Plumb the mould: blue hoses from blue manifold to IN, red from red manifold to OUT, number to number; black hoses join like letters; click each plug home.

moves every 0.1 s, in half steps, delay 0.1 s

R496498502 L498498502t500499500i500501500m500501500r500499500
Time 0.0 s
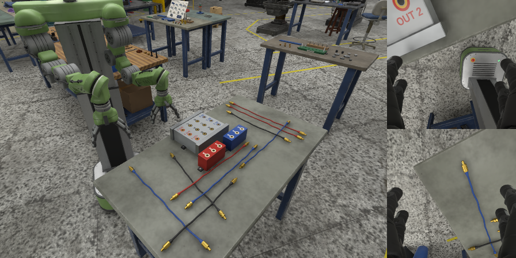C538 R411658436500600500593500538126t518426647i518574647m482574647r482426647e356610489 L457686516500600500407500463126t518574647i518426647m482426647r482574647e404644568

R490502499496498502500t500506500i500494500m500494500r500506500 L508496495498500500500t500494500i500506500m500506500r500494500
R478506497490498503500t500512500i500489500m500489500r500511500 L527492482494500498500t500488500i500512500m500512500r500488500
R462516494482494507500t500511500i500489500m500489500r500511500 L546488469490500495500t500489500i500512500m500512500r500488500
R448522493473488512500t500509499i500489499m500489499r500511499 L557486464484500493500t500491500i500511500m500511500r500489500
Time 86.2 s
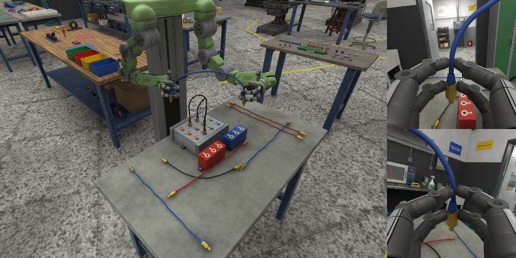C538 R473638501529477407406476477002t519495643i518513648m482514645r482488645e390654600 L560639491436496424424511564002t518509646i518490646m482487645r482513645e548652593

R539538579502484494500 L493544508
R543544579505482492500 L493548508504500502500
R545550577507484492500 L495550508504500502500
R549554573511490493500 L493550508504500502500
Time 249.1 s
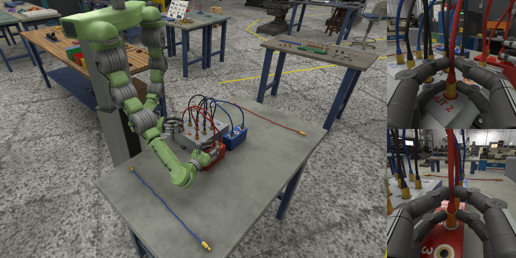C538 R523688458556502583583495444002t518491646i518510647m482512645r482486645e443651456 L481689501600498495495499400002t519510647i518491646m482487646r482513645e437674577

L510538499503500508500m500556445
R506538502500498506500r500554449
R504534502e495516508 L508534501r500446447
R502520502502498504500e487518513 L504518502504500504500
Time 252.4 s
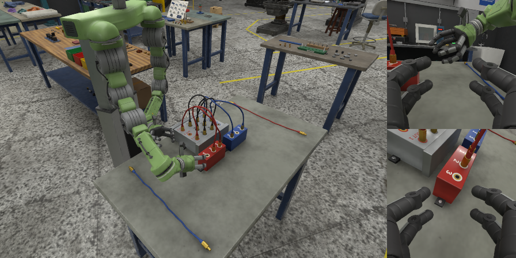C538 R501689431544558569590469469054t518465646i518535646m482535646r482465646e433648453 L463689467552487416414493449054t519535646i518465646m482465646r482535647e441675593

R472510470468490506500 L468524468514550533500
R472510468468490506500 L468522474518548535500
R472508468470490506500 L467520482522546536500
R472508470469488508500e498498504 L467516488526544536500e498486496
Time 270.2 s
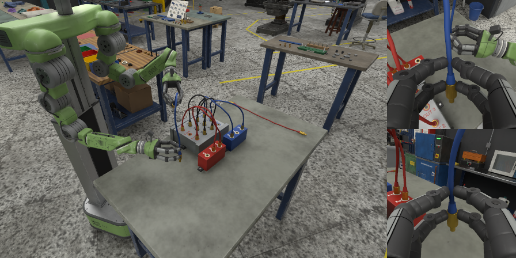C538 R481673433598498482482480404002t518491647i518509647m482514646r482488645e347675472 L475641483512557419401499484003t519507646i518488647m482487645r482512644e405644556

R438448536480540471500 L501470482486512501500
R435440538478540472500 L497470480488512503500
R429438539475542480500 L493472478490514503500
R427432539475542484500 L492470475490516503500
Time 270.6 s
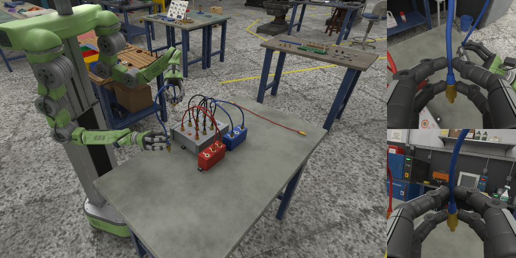C538 R466661439585472455448476418002t518491647i518509647m482514646r482488645e335676468 L476634478503549413400495494003t519507646i518488647m482487645r482512644e411642554

R425430537477542490500 L490472471492518503500
R430430535480540495500 L490470469492518503500
R438432536484534497500 L492468469494516504500
R446436535488528499500 L494466470496512502500
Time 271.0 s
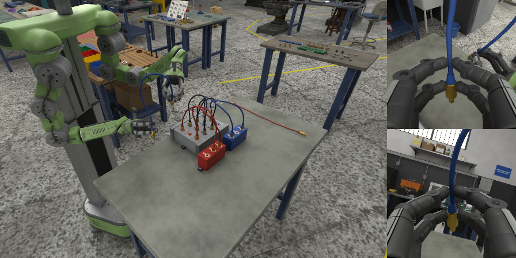C538 R452649445569461440428470437002t518491647i518509647m482514646r482488645e334675463 L474629473492544410400493505003t519507646i518488647m482487645r482512644e416639552

R456444531492520501500 L496466474498508500500
R466454528494512502500 L499468478498506500500
R481472519 L499478486
Le525522490
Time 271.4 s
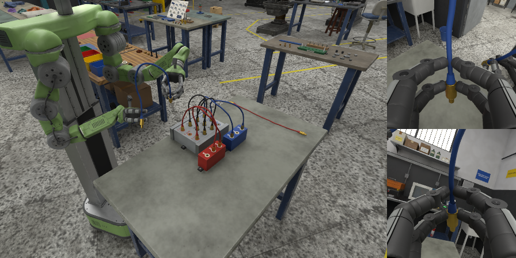C538 R442637451560458432420467450002t519491647i518509647m482514646r482488645e336675458 L474622467485542410401492513003t519506646i518488647m482487645r482512644e422634548

hold
hold
hold
R498498502 Le510510497
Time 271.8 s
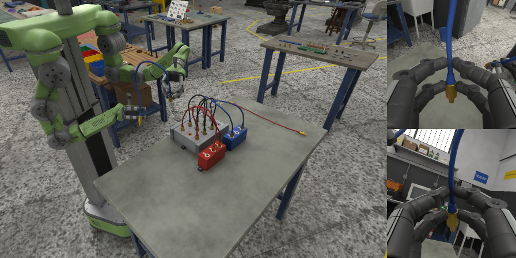C538 R442636451560457432420467450002t519491647i518509647m482514646r482488645e336675458 L474622466485542410401492513003t519506646i518488647m482487645r482512644e422635548

B500502499
B500505497
Le510510495 B501510495
L500498506 B502515493
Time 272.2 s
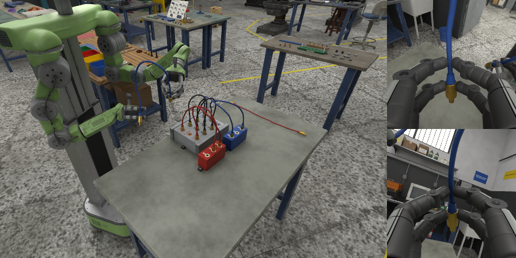C538 R441636452559457432419467451002t519491647i518509647m482514646r482488645e337675460 L474622467484542410401492514003t519506646i518488647m482487645r482512644e423636549

Le510510495 B502521491
R501498508 B503525488
B503529486
Le508508495 B504533484
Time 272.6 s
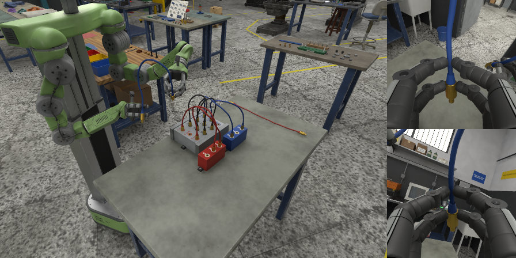C538 R444636459557457430418467453002t519491647i518509647m482514646r482488645e339675470 L477621472481542411402492517003t519506646i518488647m482487645r482512644e429636556

B504538482
B505542480
B505546478
B506549476
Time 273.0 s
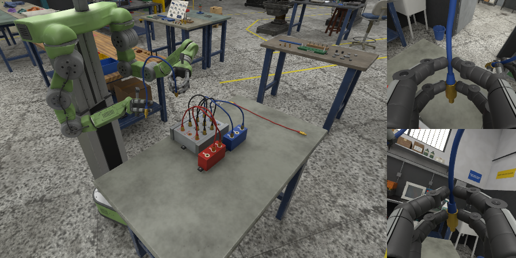C538 R446636467554457427416467457002t519491647i518509647m482514646r482488645e342675482 L480621479477542412403492522003t519506646i518488647m482487645r482512644e436637563

B506553474
B507556473
B507559472
B508562471
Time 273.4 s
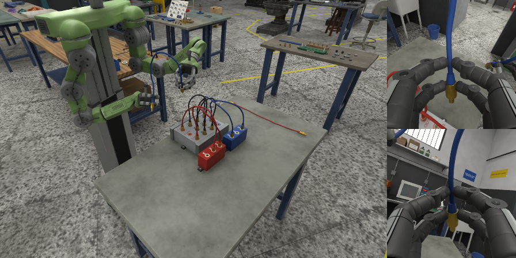C538 R452636481548457423413467464002t519491647i518509647m482514646r482488645e349675502 L486622490471542414405492529003t519506646i518488647m482487645r482512644e448637577

B508564469
B508567468
B508568467
B509570466
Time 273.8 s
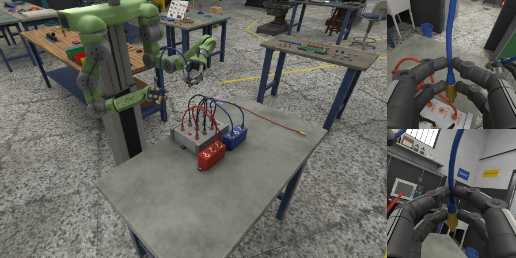C538 R460636496541457419410467472002t519491647i518509647m482514646r482488645e359675526 L495622503463542417408492537003t519506646i518488647m482487645r482512644e464637592

B510571465
B510572465
B509573466
B509574465
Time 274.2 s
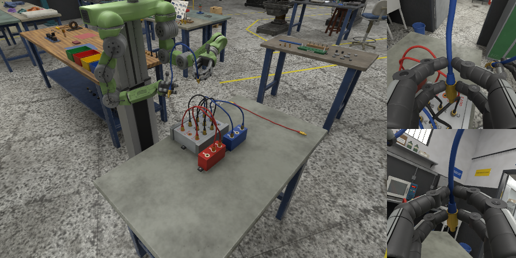C538 R470636512533457416408467481002t518491647i518509647m482514646r482488645e372675552 L506621515455542421412492546003t519506646i518488647m482487645r482512644e484637607

B509573465
B510572465
B509572465
B509572465
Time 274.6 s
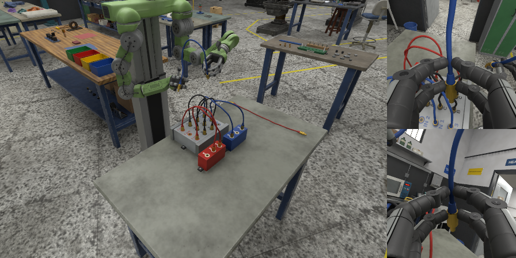C538 R483636528524457413406467491002t518491647i518509647m482514646r482488645e389675577 L518621527447541426417492555002t519506646i518488647m482487645r482512644e506637621

B509570466
B509568467
B508567468
B508565469
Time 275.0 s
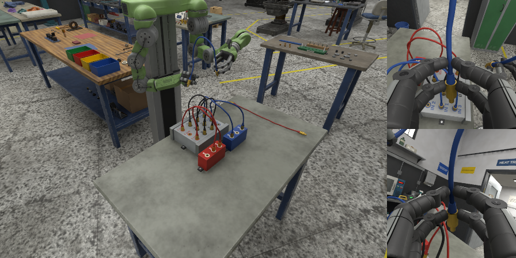C538 R497636543514457411406467501002t518491647i518509647m482514646r482488645e412675605 L533622538439541432423492564002t519506646i518488647m482487645r482512644e533637634

B508562470
B507559472
B507557473
B506554474
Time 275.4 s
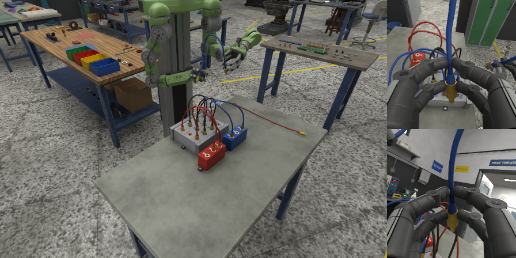C538 R510636553507457410406467509002t518491647i518509647m482514646r482488645e430675622 L545622546434541438429492570002t519506646i518488647m482487645r482512644e553637641

B506550476
B505546478
B505542480
B504538482
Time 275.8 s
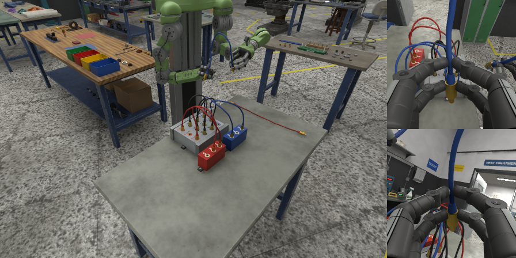C538 R520636561501457410407467515002t518491647i518509647m482514646r482488645e445675635 L555621551430541442434492575002t519506646i518488647m482487645r482512644e569637645

B504534484
B503529485
B503525488
B502520490
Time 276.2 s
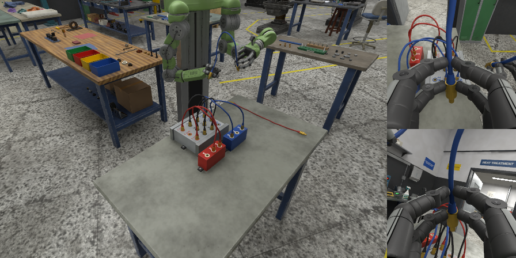C538 R527636565497457410408467519002t518491647i518509647m482514646r482488645e453675641 L560622554428541445437492577002t519506646i518488647m482487645r482512644e578637647

B502516493
B501511495
B501506497
hold
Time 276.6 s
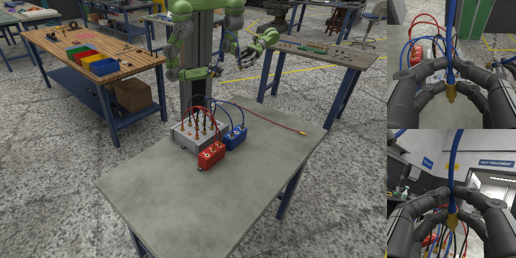C538 R530636567496457410408467520002t518491647i518509647m482514646r482488645e459675645 L564621555426541446438492578002t519506646i518488647m482487645r482512644e584637648

hold
hold
hold
hold
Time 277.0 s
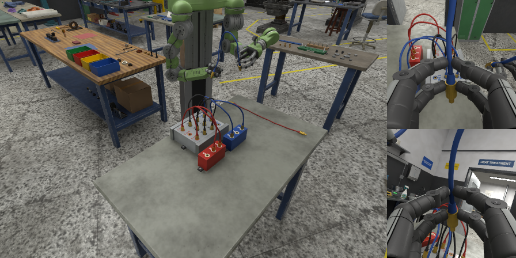C538 R529636567495457410408467520002t518491647i518509647m482514646r482488645e459675645 L563622555427542446438492578002t519506646i518488647m482487645r482512644e584637648

hold
R500500502 L502500504
R500508502e500510500 L500508502e500510500
R498520502e500522500 L498520502e500522498
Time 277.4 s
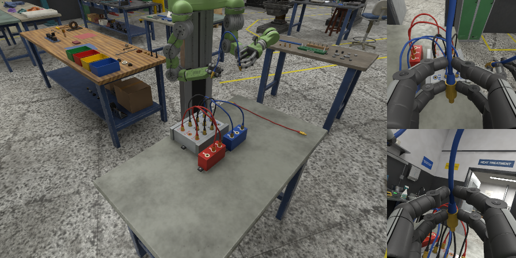C538 R530636567495457410408467520002t518491647i518509647m482514646r482488645e459675645 L563622555427541446438492578002t519506646i518488647m482487645r482512644e584637648

R498532502e502536500 L498532502e500534498
R500540502e500542500 L498540502e500542500
R500550502e500544500 L500550502e500548502
R500552502e500544500 L500552502e498548502
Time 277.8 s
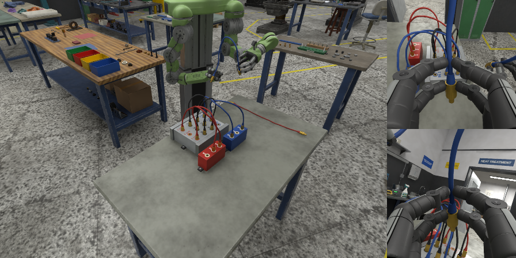C538 R529644567495457410408467520002t518491647i518509647m482514646r482488645e459681645 L563629555427542446438492578002t519506646i518488647m482487645r482512644e584643648

R500548502e500544500 L500548504e500546502
R500542504e500544500 L498542504e500544500
R498540504e500544500 L498540502e500542498
R498542502e500546500 L498542502e500544498
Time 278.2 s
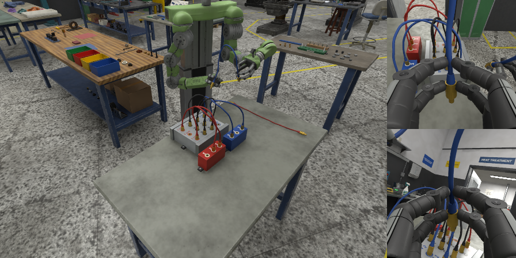C538 R530654567496457410408467520002t518491647i518509647m482514646r482488645e459690645 L563640555427541446438492578002t519506646i518488647m482487645r482512644e584653649

R500544502e502546500 L500542502e500544498
R500544502e502544500 L500542502e500544500
R500544502e500544500 L500544502e500544500
R500542502e500544500 L500544504e500544500
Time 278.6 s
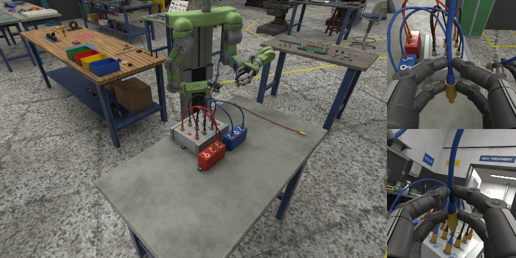C538 R529664567495457410408467520002t518491647i518509647m482514646r482488645e459699645 L563649555427541446438492578002t519506646i518488647m482487645r482512644e584662649

R500540502e502544500 L498542504e500544500
R500542502e500544500 L498540502e500542498
R498542502e500544500 L500542502e500542498
R498540502e500544500 L500540502e500542498
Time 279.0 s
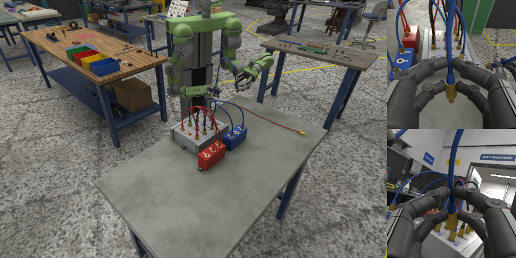C538 R530673567496457410408467520002t518491647i518509647m482514646r482488645e459709645 L563658555427542446438492578002t519506646i518488647m482487645r482512644e583672649

R500540502e502544500 L500540502e500542498
R500540502e502544500 L498538502e500542498
R500534502e502544500 L500534502e502540496
R500522502e502534500 L500522502e502530496
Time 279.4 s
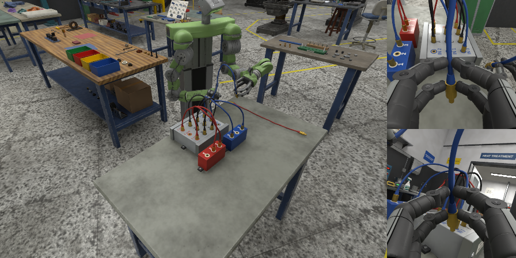C538 R529682567495457410408467520002t518491647i518509647m482514646r482488645e459718645 L563667555427542446438492578002t519506646i518488647m482487645r482512644e584681649

R500510502e502518500 L500510502
hold
hold
hold
R498500502 L498500502
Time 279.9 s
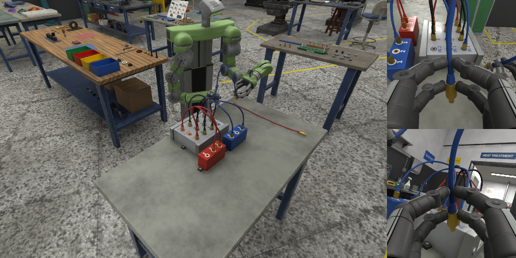C538 R529683567495457410408467520002t518491647i518509647m482514646r482488645e459722645 L563669555427541446438492578002t519506646i518488647m482487645r482512644e584684648

R498498498 L496500498
R501496486 L495500486498500502500
R504494474502502498500 L494502474498502504500
R508492464508506495500 L498506466495502508500
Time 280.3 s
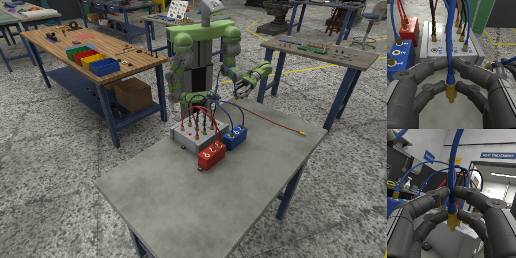C538 R530683565495457410408467521002t518491647i518509647m482514646r482488645e460722645 L563669553426540446439493579002t519506646i518488647m482487645r482512644e584684647

R511490459513508491500 L504508464491502509500
R511488457513508487500 L518512469487500511500
R511488457513508485500 L530516474485500513500
R511488459513508485500 L544524477483498513500
